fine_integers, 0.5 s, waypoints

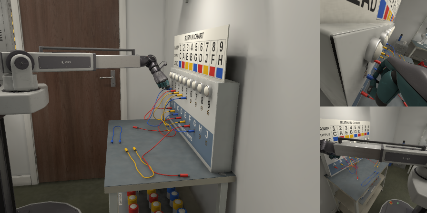R 841 182 221, 41 -1 -91, -1 -100 0, 0, tips 18 39 104, 19 58 104, 7 32 70, -8 28 63, -17 31 56. Base. Camera 398 -1246 469, 26 94 -23, 97 -26 2
84052,18184,22077,30665,-144,6643,0,1848,3901,10408,1886,5818,10387,691,3213,6952,-752,2839,6333,-1699,3093,5617,0,0,0

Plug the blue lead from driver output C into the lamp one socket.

84970,18124,22151,30666,-124,6643,0,2175,6028,8573,2328,4017,9083,688,3218,6950,-801,2859,6290,-1676,3092,5698,-4,-1,-3
